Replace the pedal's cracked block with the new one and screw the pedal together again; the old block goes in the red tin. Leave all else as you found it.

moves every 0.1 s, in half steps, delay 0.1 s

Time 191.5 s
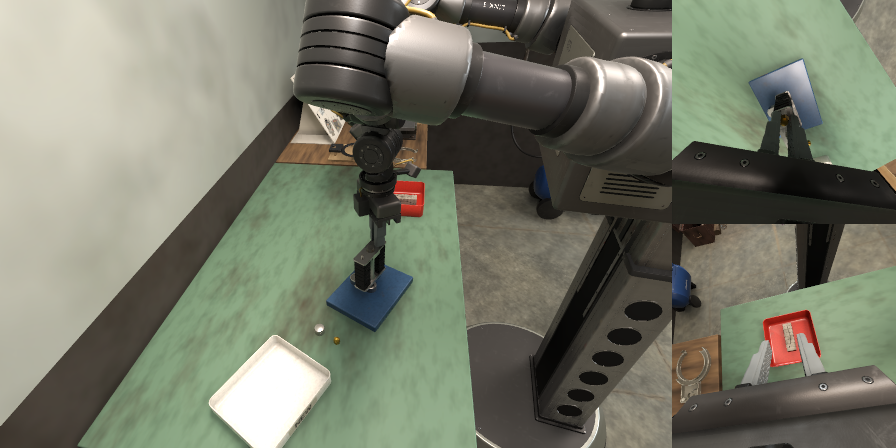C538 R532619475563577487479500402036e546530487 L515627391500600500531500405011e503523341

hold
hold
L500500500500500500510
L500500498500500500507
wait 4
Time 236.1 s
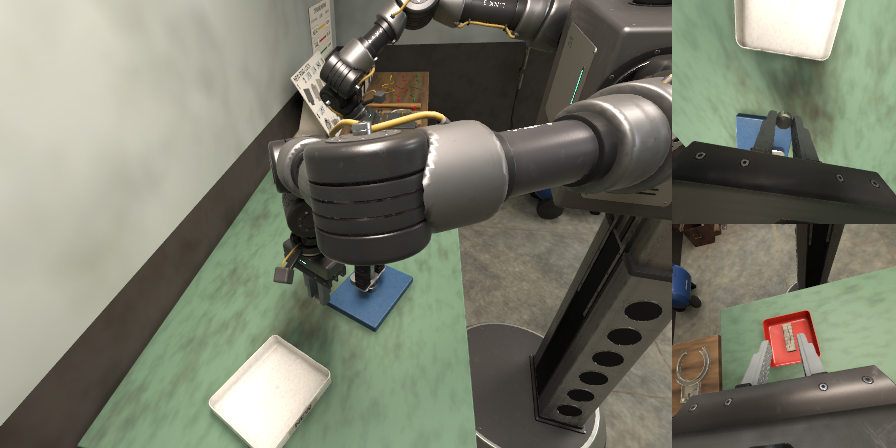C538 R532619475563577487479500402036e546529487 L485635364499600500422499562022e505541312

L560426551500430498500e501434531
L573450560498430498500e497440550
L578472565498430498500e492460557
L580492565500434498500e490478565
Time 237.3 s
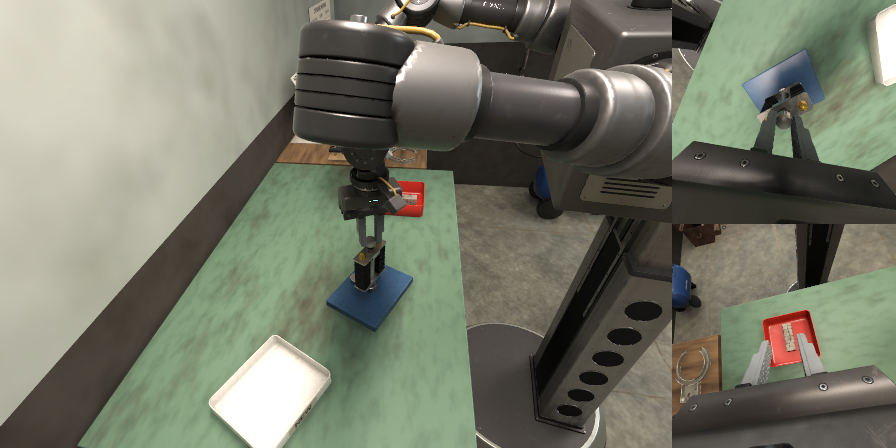C538 R532619475563577487479500402036e546529487 L511622385501600500402501478022e503527330

hold
L498504498
L501508496
L500514498
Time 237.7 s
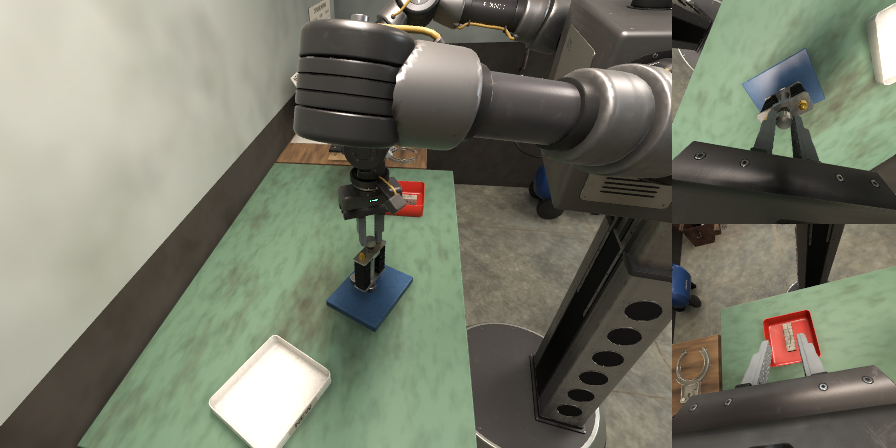C538 R532619475563577487479500402036e546529487 L511622385500600500402500478022e503528330

L500514500
L500512500
L502508500
hold
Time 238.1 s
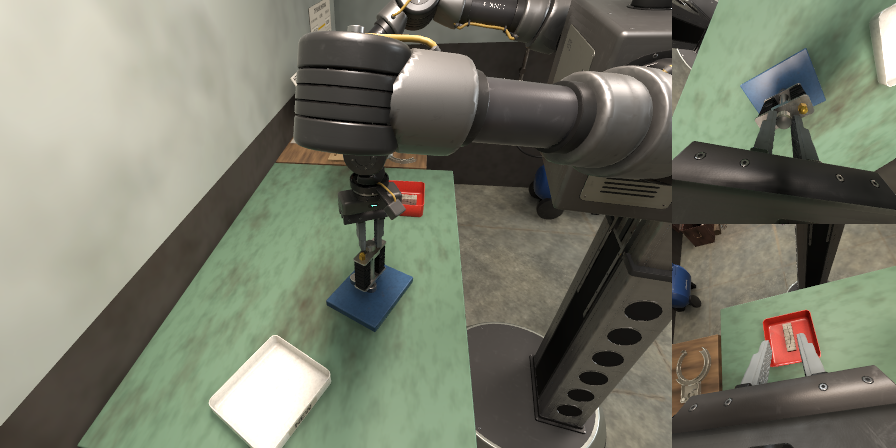C538 R532619475563577487479500402036e546529487 L511625385501600500402501478022e503530331

L502502502502508500500
L500502502500544500500
L500502502500586500500e500494500
L500502502500610500500
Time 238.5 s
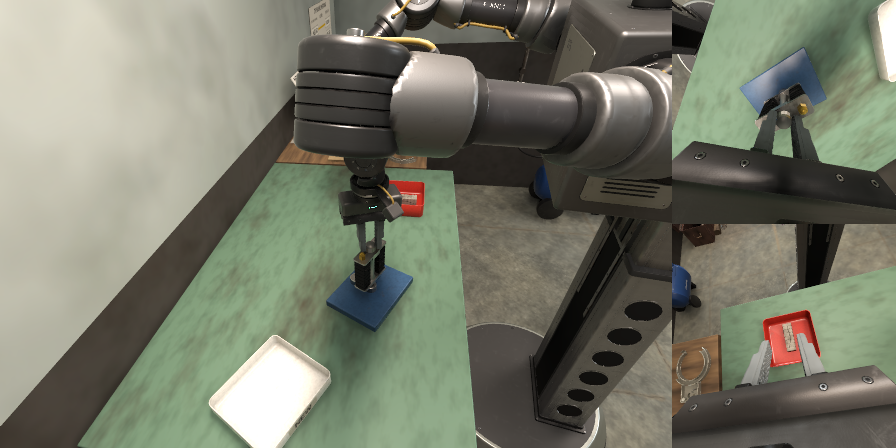C538 R532619475563577487479500402036e546529487 L511625385500600500401500490022e503530331

L500502502500618500500
L500502502502618500500e502492502
L500502502502618500500
L502502502500616500500
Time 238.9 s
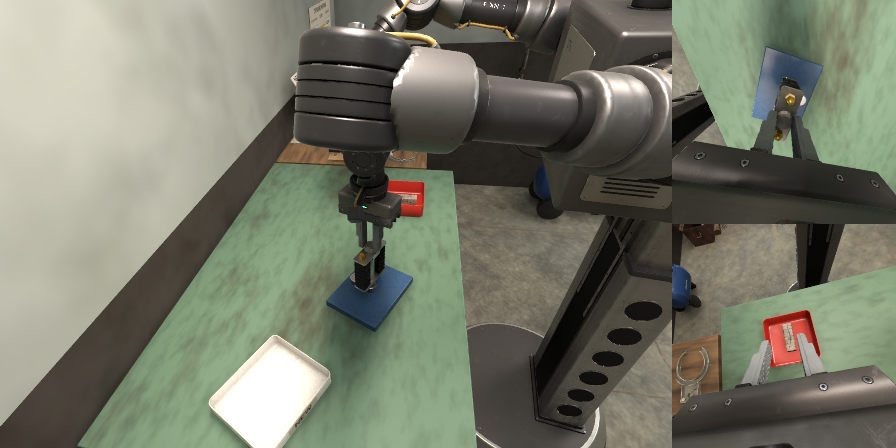C538 R532619475563577487479500402036e546529487 L511625385500600500422500563022e503528331

L502502502500616500500
L502502502500618500500e501492504
L502502502500618500500
L502502502500616500500
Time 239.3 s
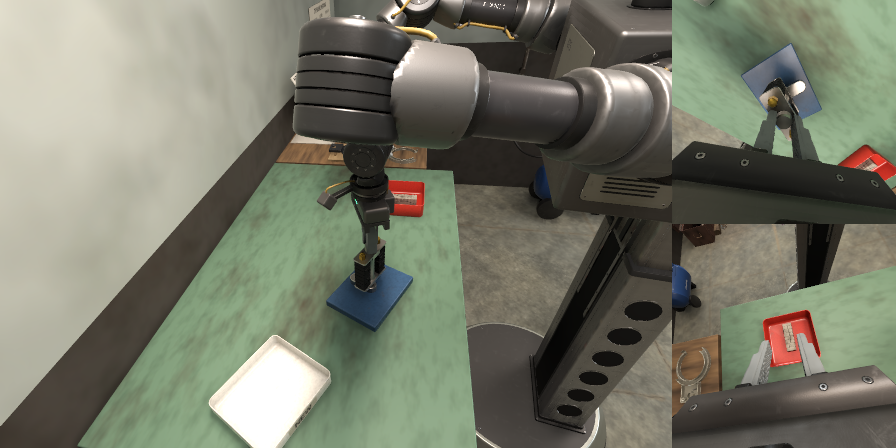C538 R532619475563577487479500402036e546530487 L511625385500600500492500600022e503527332

L502502502500616498500e500494500
L502502502500616498500
L502502502500616500500
L502502502500616500500e501492504
